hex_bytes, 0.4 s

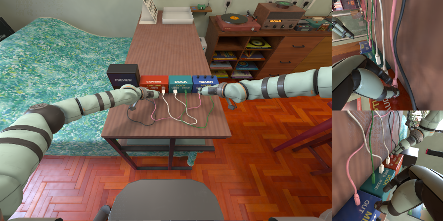R 194 475 477, 0 63 78, -100 0 0, 12, tips 13 22 105, 13 57 105, 6 37 62. L -65 538 514, 4 63 77, -100 0 5, 1, tips 13 -27 106, 15 -46 106, 5 -37 56. Base. Head 0 49. Camera 570, 0 81 59, 100 0 0

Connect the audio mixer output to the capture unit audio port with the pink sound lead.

8048007F4800800800DB480080080080080080080080080078F85985F8957DB894FFF80E7A57CF8128697CC8007F97E6800800800800800
